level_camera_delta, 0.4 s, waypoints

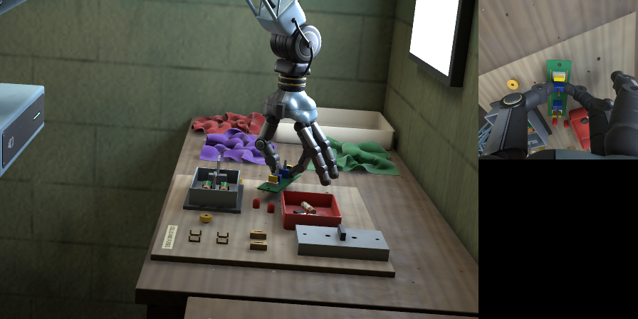R 134 460 1696, 1 100 1, 91 0 -41, 13, tips 0 -19 175, 30 103 172, 0 18 177, -30 104 172. Camera 1326, 2 26 97, 100 -7 0

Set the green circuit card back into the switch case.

R460434481500483500487t500521490i500492504m500468484r500494503
